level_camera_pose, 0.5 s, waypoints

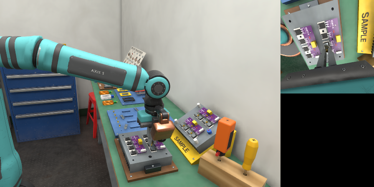R 58 427 624, 0 100 0, 95 0 30, 8. Base. Camera 497, 1 36 93, 100 -3 0
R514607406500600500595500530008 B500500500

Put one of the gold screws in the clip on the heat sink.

R515609406500600500595500530006
